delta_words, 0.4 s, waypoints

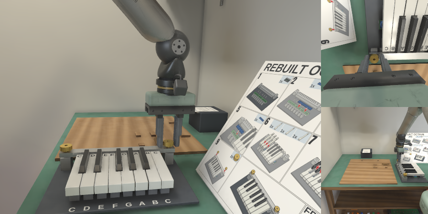R 26 198 535, 0 100 0, -97 0 -26, 31. Base. Camera 262, 1 21 98, 100 -4 0

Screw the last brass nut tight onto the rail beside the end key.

R right 0 ccw 51 B500500500
